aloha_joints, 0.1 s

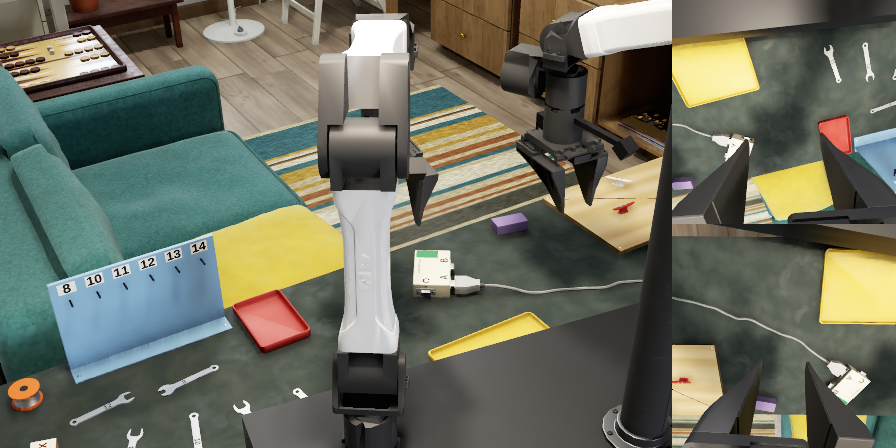R joints 30 18 92 72 90 27, 316 -130 183, -2 -1 -100, -5 100 -1, 46. L joints 26 8 90 83 93 26, 293 175 241, 0 6 -100, 1 100 6, 75. Camera -650 551 886, 80 -25 -54, -33 -94 -5
[0.454, 0.144, 1.574, 1.445, 1.623, 0.446, 1.00, 0.520, 0.307, 1.601, 1.251, 1.568, 0.470, 0.61]

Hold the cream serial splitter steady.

[0.459, 0.129, 1.646, 1.328, 1.610, 0.430, 1.00, 0.537, 0.291, 1.664, 1.144, 1.567, 0.407, 0.61]
